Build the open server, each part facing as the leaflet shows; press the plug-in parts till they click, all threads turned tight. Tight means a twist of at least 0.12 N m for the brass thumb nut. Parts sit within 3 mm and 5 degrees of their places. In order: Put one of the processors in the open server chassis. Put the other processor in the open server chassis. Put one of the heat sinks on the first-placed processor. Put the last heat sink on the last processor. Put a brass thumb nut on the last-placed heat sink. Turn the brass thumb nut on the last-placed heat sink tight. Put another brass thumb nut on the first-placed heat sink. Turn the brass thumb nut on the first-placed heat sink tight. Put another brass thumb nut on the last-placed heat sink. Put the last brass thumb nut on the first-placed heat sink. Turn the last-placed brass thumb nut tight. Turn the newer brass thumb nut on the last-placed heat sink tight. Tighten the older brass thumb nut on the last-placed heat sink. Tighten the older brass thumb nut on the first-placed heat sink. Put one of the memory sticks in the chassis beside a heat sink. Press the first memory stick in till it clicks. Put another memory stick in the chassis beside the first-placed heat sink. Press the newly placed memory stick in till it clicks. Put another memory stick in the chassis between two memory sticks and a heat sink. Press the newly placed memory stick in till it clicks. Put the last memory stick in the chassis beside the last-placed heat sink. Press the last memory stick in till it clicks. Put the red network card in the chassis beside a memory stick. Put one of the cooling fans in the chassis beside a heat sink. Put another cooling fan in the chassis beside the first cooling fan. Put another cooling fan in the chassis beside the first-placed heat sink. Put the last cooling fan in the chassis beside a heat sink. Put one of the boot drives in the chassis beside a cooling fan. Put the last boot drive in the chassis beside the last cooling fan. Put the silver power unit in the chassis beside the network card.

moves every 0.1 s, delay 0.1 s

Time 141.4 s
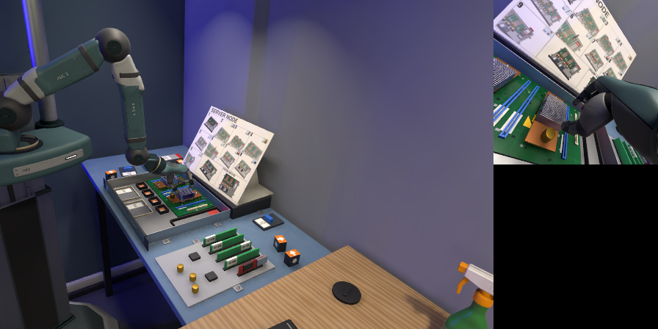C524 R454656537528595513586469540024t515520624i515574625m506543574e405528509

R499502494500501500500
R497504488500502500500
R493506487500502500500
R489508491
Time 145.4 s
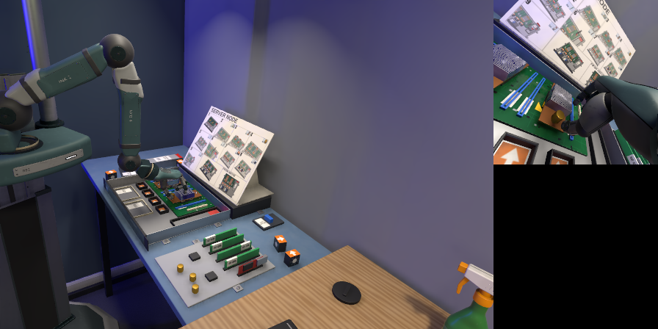C524 R448662534528595513586469541024t515520624i515574625m506543574e407532511

R496502517500496500500
R501499518500496500500
R507497516t507504501
R512495511t508509501
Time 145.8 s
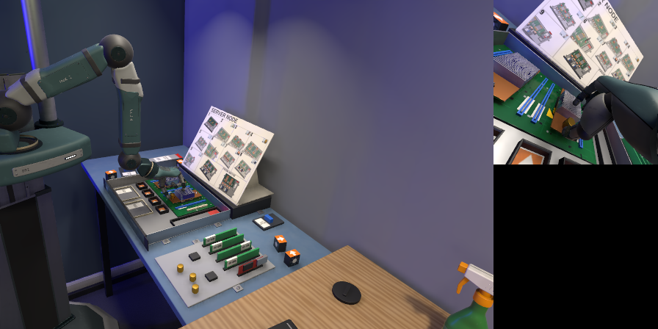C524 R447661541527595514584470545035t516509625i515574625m506543574e405532514

R516490503501501500500t506514500
R517486496501503500500t500514499
R514488489500504500500t496509499
R510493486500504499500t496501500
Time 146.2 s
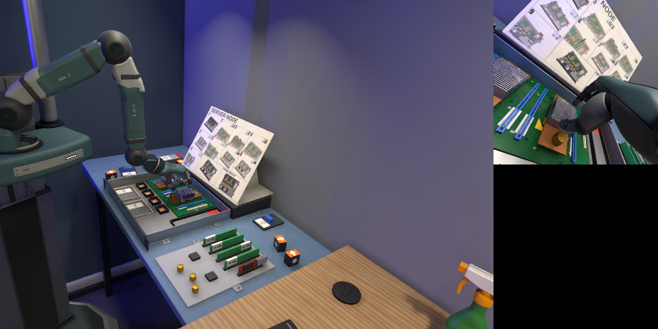C524 R454657538527595514586469541020t518524624i515574625m506543574e404528511

R505497490t497497500
R502499496t498496500
hold
hold
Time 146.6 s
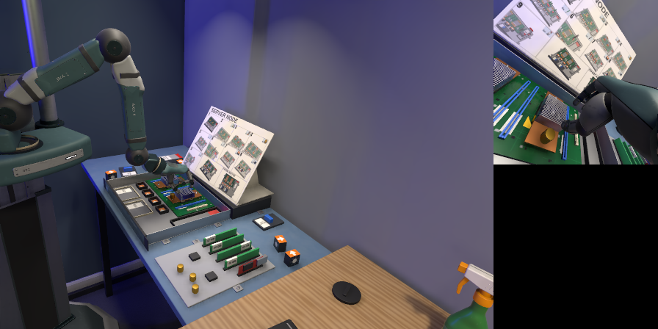C524 R454656537528595513586469540024t515520624i515574625m506543574e405528509

hold
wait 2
R498502493500501500500
R496505486500502500500
R493507486500502500500
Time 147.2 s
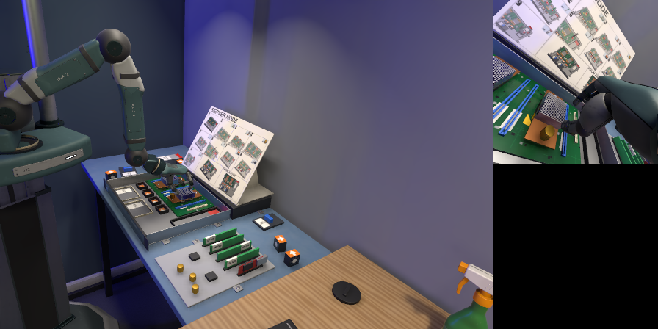C524 R454657534529595513587469539024t515520624i515574625m506543574e406529508

R490508491
R488509498500499500500
R488509505500498500500
R489508511500497500500
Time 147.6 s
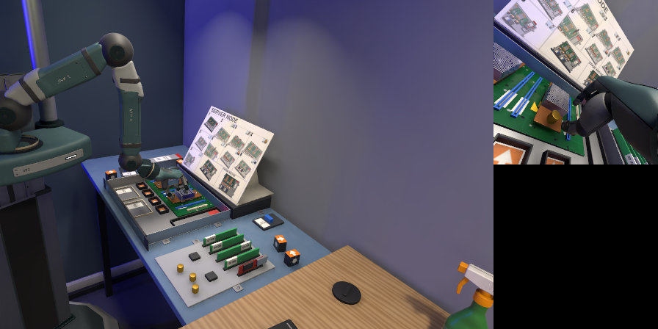C524 R448662533528595513586469540024t515520624i515574625m506543574e407532509

R491505515500496500500
R496501517500496500500
R500499518500497500500
R507497515500498500500t507504500
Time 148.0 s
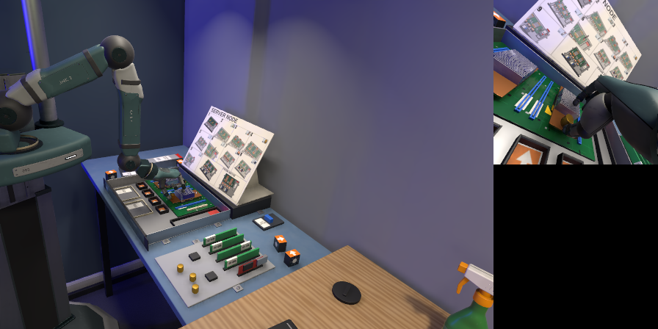C524 R446662539527595514584469544032t509512624i515574625m506543574e406533513

R512495511t509509500
R517490504501501499500t507514500
R518486497501503499500t502518500
R515488489501504500500t495517499
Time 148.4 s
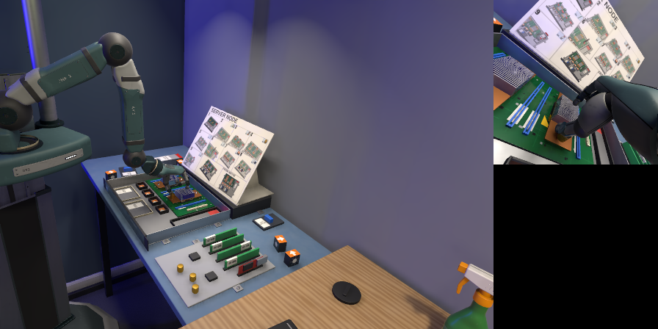C524 R452658540527595514585469542023t521521625i515574625m506543574e405530512

R510493484500504500500t494507499
R504499484500503500500t496498500
R498503485500503500500t497494500
R493506487
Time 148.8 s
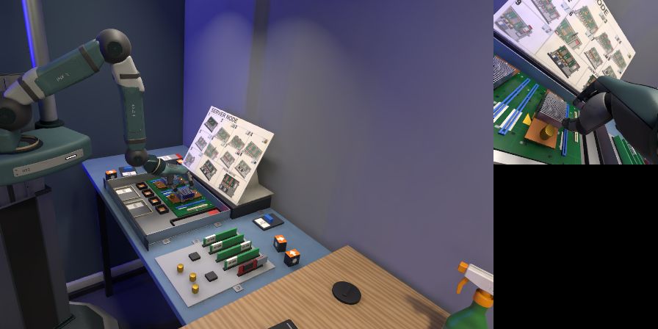C524 R454657534528595513587469538021t516522624i515574625m506543574e406529508

R490508491t499497500
R488510497500499500500
R488509504500498500500
R489507511500496500500
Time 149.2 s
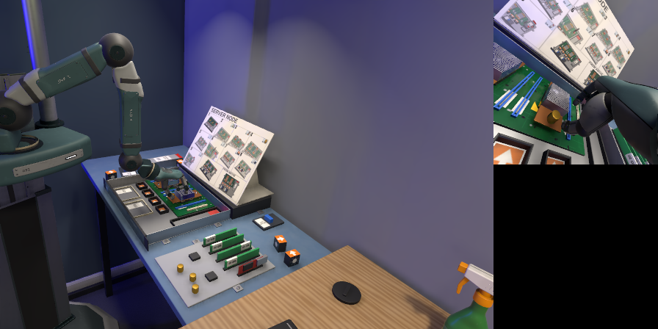C524 R449661533528595513587469539024t515520624i515574625m506543574e407532509

R492505515500496500500
R496501517500496500500
R500499518500496500500
R506497515t507504501
